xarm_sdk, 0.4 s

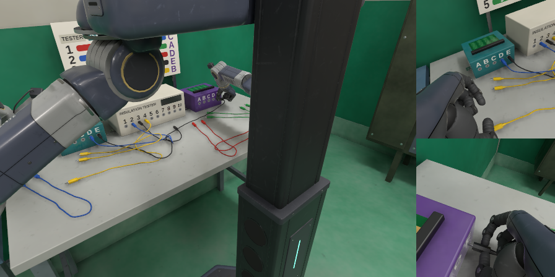R 626 -466 33, 40 12 -91, -2 -99 -14, 1, tips 18 35 106, 23 57 109, 7 45 62, -10 43 56, -22 43 50. L 445 338 154, -3 -41 -91, -100 9 0, 12, tips 17 -28 106, 17 -66 108, 6 -43 74, -10 -40 66, -21 -39 60. Base. Camera -343 361 532, 69 -52 -50, -61 -79 -3
right.set_servo_cartesian([626.2, -465.6, 33.3, -171.1, -23.3, -4.6])
right.set_gripper_position(9)
right.move_thumb(17.8, 35.3, 105.6)
right.move_index(23.3, 57.3, 108.8)
right.move_middle(6.6, 45.4, 62.4)
right.move_ring(-10.2, 43.2, 55.7)
right.move_little(-21.9, 42.5, 50.5)
left.set_servo_cartesian([444.9, 338.3, 153.7, -179.9, -24.1, -95.0])
left.set_gripper_position(103)
left.move_thumb(17.1, -27.9, 106.3)
left.move_index(17.4, -65.9, 107.6)
left.move_middle(6.5, -43.1, 73.9)
left.move_ring(-10.0, -40.4, 65.8)
left.move_little(-21.5, -38.9, 59.8)
base.move(0.0, 0.0, 0.0)

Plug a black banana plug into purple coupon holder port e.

right.set_servo_cartesian([630.4, -464.5, 35.2, -171.3, -23.7, -4.3])
right.set_gripper_position(0)
right.move_thumb(20.9, 55.5, 93.4)
right.move_index(23.3, 37.3, 93.6)
right.move_middle(6.7, 45.4, 62.5)
right.move_ring(-10.4, 43.2, 55.5)
right.move_little(-21.9, 41.5, 50.4)
left.set_servo_cartesian([445.8, 338.6, 153.2, -179.9, -24.2, -94.9])
left.set_gripper_position(101)
left.move_thumb(17.1, -27.5, 106.3)
left.move_index(17.3, -65.7, 107.6)
left.move_middle(6.5, -43.5, 73.6)
left.move_little(-21.3, -38.9, 59.9)
base.move(0.1, 0.0, 0.0)
